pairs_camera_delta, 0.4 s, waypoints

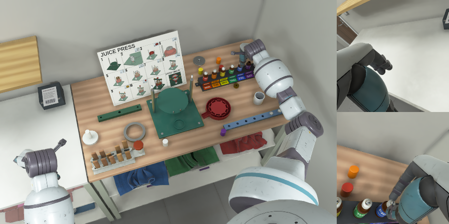R 411 -279 1711, 1 53 85, 14 -84 53, 2, tips 19 43 153, 24 75 154, 9 56 78. L -495 222 1187, 1 53 84, 91 34 -23, 119, tips 21 14 152, 30 -130 154, 6 -130 154. Base. Camera 1406, -1 -54 -84

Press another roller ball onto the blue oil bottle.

R: position x=+0 y=+2 z=+4 grip=+1 thumb thumb_x=+0 thumb_y=-1 thumb_z=+0 index index_x=+0 index_y=+1 index_z=+0 middle middle_x=+0 middle_y=+0 middle_z=-1 | L: position x=+0 y=+0 z=+1 thumb thumb_x=+0 thumb_y=+0 thumb_z=+0 index index_x=+0 index_y=+0 index_z=+0 middle middle_x=+0 middle_y=+0 middle_z=+0 | base forward=+0 left=+0 turn_left=+0.0
